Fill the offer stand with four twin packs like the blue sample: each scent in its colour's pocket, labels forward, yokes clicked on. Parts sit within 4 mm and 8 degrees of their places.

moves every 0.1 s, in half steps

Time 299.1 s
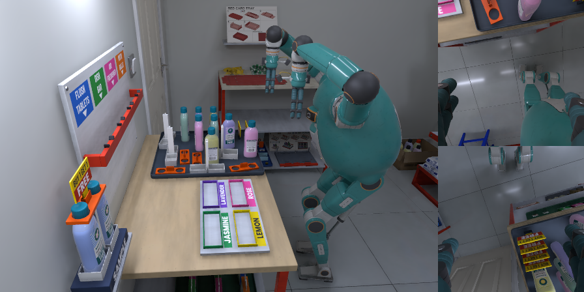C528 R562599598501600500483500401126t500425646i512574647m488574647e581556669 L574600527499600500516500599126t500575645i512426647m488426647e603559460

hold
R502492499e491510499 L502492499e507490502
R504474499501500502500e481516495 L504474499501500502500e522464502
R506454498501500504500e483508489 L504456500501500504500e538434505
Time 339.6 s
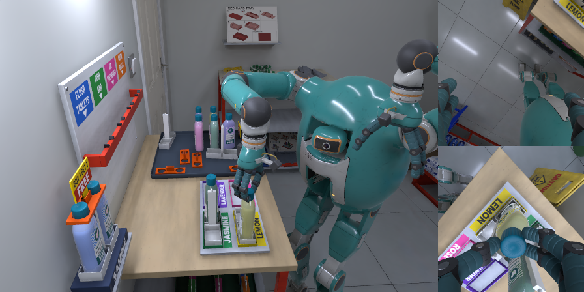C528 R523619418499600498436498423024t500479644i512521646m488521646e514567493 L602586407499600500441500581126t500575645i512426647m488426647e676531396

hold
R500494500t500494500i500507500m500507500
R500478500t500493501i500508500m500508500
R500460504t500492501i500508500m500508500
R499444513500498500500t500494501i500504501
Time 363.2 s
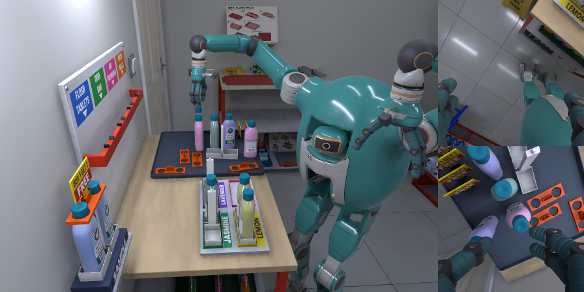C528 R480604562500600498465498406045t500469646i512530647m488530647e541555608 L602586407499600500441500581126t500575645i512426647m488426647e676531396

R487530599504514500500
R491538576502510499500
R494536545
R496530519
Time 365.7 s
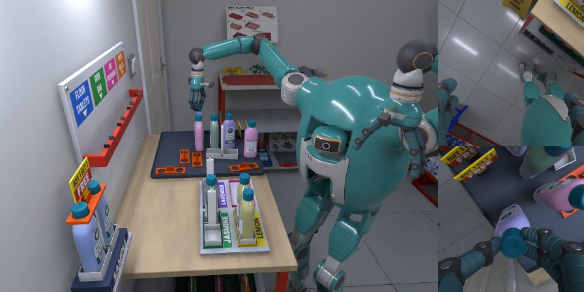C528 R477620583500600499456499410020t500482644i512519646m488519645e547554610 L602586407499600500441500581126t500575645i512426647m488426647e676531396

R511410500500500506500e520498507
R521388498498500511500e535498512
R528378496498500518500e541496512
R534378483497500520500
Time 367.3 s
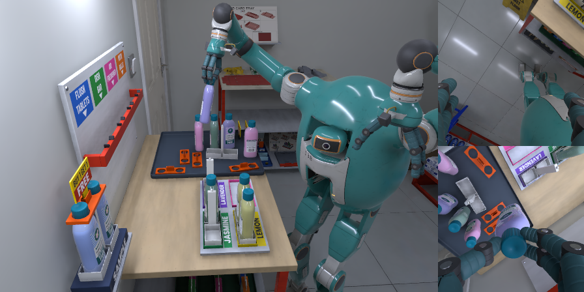C528 R494572529481596479459473413020t500482644i512519646m488519646e526557598 L602586407499600500441500581126t500575645i512426647m488426647e676531396

R503498381493500494500e404520406
R507498379493500494500e417512397
R506502378495498493500e435504397
R506500376498498494500e450490393
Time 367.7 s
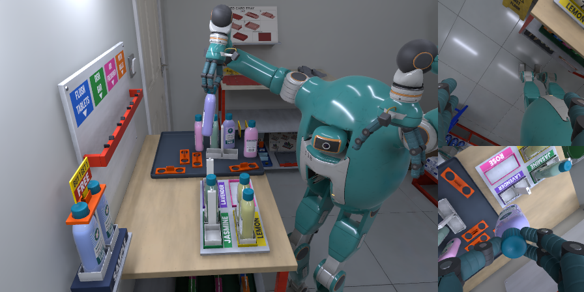C528 R496572503487596475458472414020t500482644i512519646m488519646e508559575 L602586407499600500441500581126t500575645i512426647m488426647e676530397

R508500375499500496500e467476397
R507508384502500495500e476478400
R503520396505500496500
R499542415509500495500
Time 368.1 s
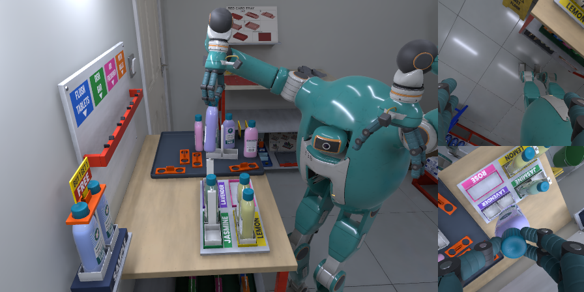C528 R497574474491597478457476413020t500482644i512519646m488519646e502556552 L602586407499600500441500581126t500575645i512426647m488426647e676530397

R495568431512500493500
R491594448517498494500
R488612457521498492500
R490612469519500493500
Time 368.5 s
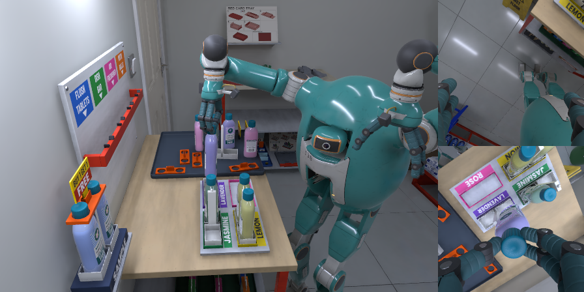C528 R496594462497600491456490411020t500482644i512519646m488519646e499563537 L602586407499600500441500581126t500575645i512426647m488426647e676530397

R492596479511500496500e493536475
R495566491506500498500
R499540498
R502516499
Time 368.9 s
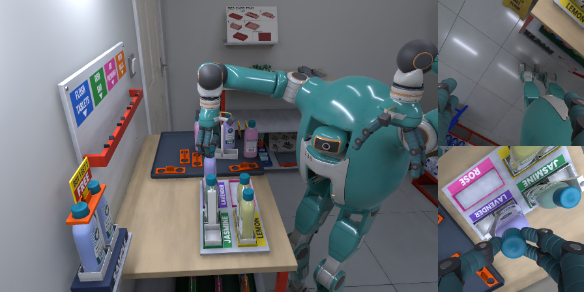C528 R495610459500600497456497410020t500482644i512519646m488519646e498570533 L602586407499600500441500581126t500575645i512426647m488426647e676531396

hold
R500498500
hold
hold
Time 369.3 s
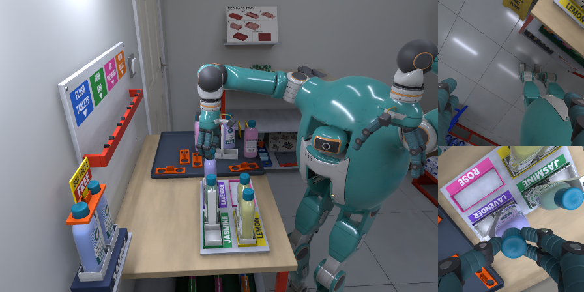C528 R495611459500600497456497410020t500482644i512519646m488519646e497570533 L602586407499600500441500581126t500575645i512426647m488426647e676531396

R500502506503500501500t500525488i500478492m500478491
R501508513
R500514511503500501500
R500518504
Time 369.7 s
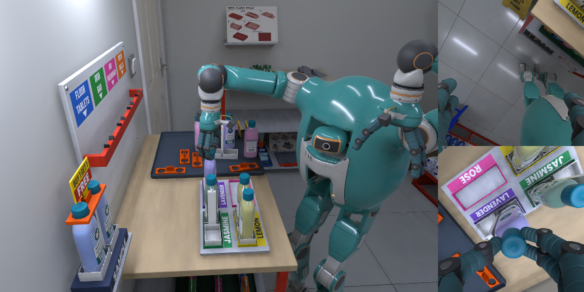C528 R495612461499600498456498410020t500482644i512519646m488519646e497571535 L602586407499600500441500581126t500575645i512426647m488426647e676531396

R500522500
R500524500
R502522499
R502518499
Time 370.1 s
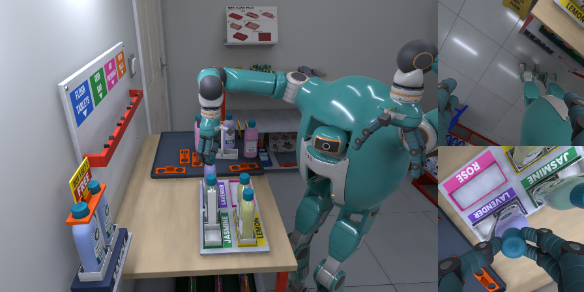C528 R495617461499600499456498410020t500482644i512519646m488519646e497573535 L602586407499600500441500581126t500575645i512426647m488426647e676531396

hold
hold
hold
R498502501t500513495i500489496m500489496
Rt500499500i500499500m500499500
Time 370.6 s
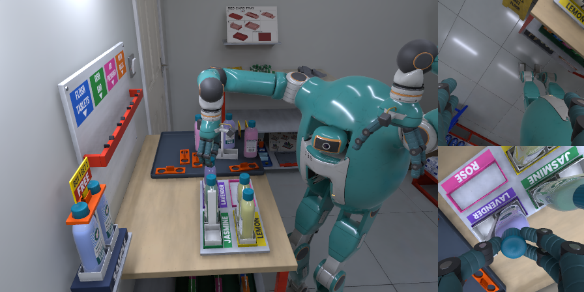C528 R495619461499600498456498410021t500482644i512519646m488519646e497574535 L602586407499600500441500581126t500575645i512426647m488426647e676531396

R500502500t500499500i500501500m500501500
Rt500498500i500503500m500503500
hold
hold
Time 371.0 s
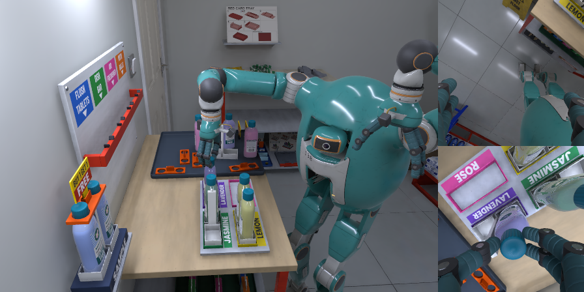C528 R495619461499600499456498410026t500479645i512522646m488522646e497574535 L602586407499600500441500581126t500575645i512426647m488426647e676531396

R500492500t500493500i500507500m500507500
R500478500t500491500
R497464503t500503500i500497500m500497500
R493454509500498500500t500518495i500485496m500486497
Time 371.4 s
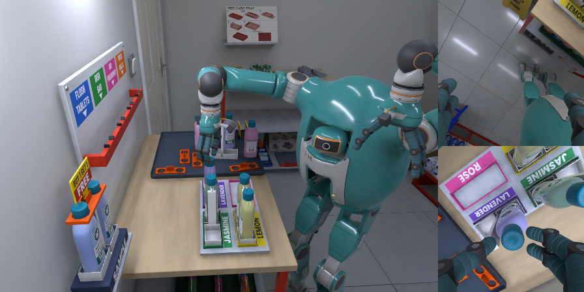C528 R494614461499600498456498410032t500476645i512524646m488525646e497572535 L602586407499600500441500581126t500575645i512426647m488426647e676531396

R479460523500492500500t500503501i500496501m500496501
R461478543500486500500t500499501i500500501m500501501
R445504564501482497500t500494503i500503502m500502502
R430526580501476497500e501508570
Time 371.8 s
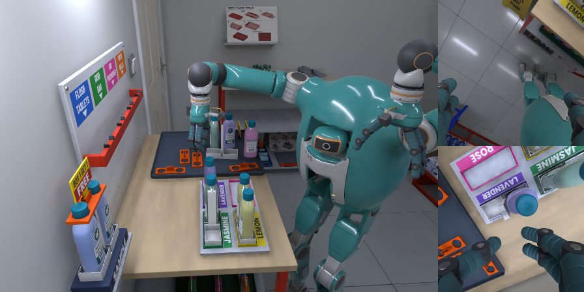C528 R485611472500600498467498406025t500479645i512521647m488521647e497571542 L602586407499600500441500581126t500575645i512426647m488426647e676531396

R423540590502472499500
R422546592502472499500
R423552590502474499500
R424558587501474502500
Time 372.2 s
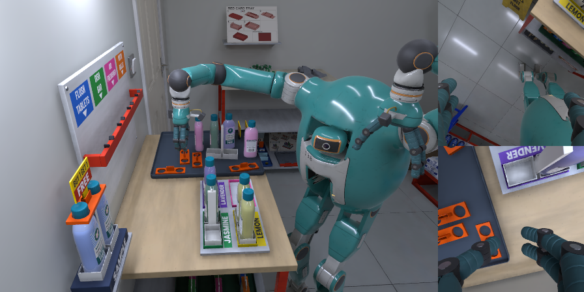C528 R468622491501600499486499401025t500478646i512520647m488520647e498574557 L602586407499600500441500581126t500575645i512426647m488426647e676531396

R429566583501474502500
R434576579502476499500
R445584564502480499500
R460586546501484502500e503526514
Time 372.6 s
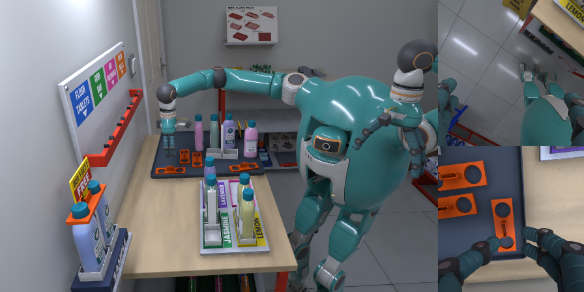C528 R455636505501600499501499400025t500478646i512520647m488520647e499581565 L602586407499600500441500581126t500575645i512426647m488426647e676531396

R477572528501490502500e503520507
R488550513
R497532503
hold
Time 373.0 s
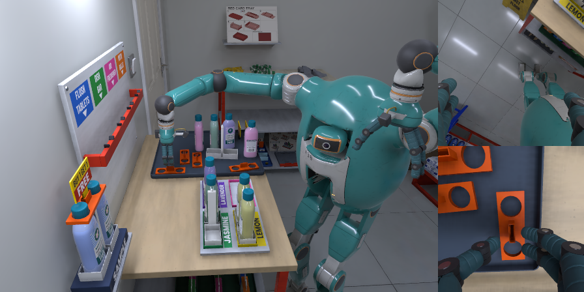C528 R451649509501600500506500400025t500478646i512520647m488520647e500585566 L602586407499600500441500581126t500575645i512426647m488426647e676530397

hold
R500498500
R500500500
R500506500
R500514500
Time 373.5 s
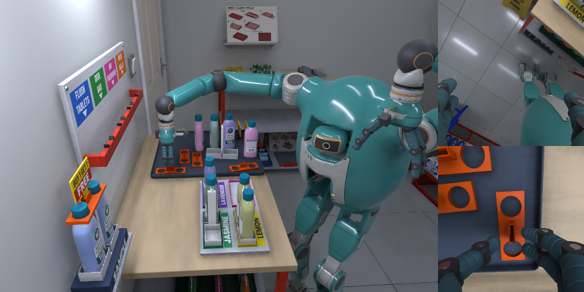C528 R451649509500600500505500400025t500478646i512520647m488520647e500585566 L602586407499600500441500581126t500575645i512426647m488426647e676530397

R499522498t500503499i500498499m500498499
R499528498t500510497i500493498m500492498
R500528500t500505500i500495500m500495500
R501524502t500503501m500496501
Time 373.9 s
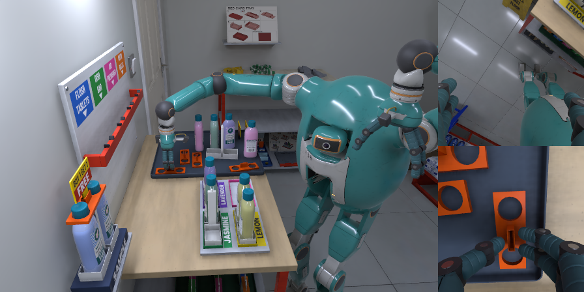C528 R451654509501600500505500400016t500484644i512517646m488516646e499587565 L602586407499600500441500581126t500575645i512426647m488426647e676530397

R500516500t500502501i500497501m500497501
R500508500t500504500i500496500m500495500
Rt500501500i500499500m500499500
Rt500508497i500494498m500493498
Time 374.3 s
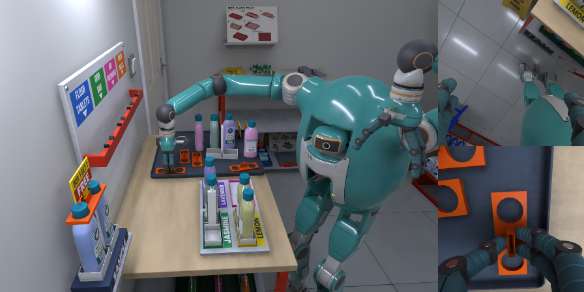C528 R451657509500600500505499400009t500487645i512513646m488512647e500588565 L602586407499600500441500581126t500575645i512426647m488426647e676530397

Rt500516493i500488495m500487495
Rt500522489i500483493m500482492
Ri500484493
Ri500484493m500483492
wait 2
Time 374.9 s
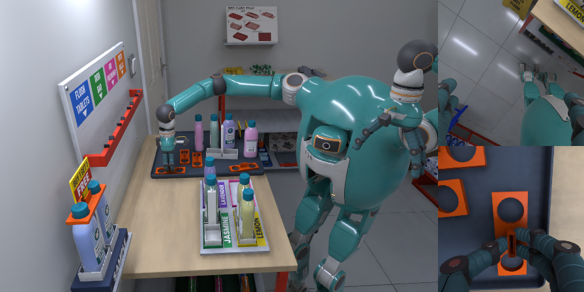C528 R451657509500600500505500400004t500490644i512511646m488510646e500588565 L602586407499600500441500581126t500575645i512426647m488426647e676530397

R500484500
R500466500
R500436500
R501410497499498498500
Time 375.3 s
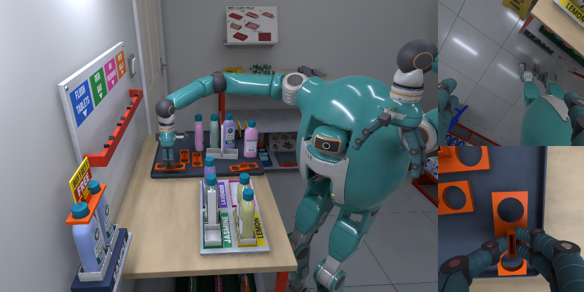C528 R451649509500600500505500400003t500490644i512511646m488510646e500585566 L602586407499600500441500581126t500575645i512426647m488426647e676530397

R506390489499494498500
R517388478500488500500e499452492
R534394459500478500500e498454484
R549406443500468500500
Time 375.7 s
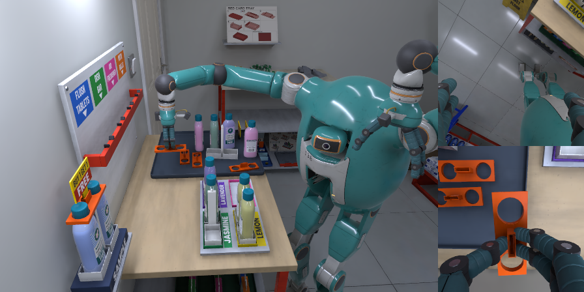C528 R456626504501600499515499401003t500490644i512511646m488510646e500576564 L602586407500600500441500581126t500575645i512426647m488426647e676531396

R561420425500460500500
R572440414500454500500
R577456406499450498500
R580464401499448498500
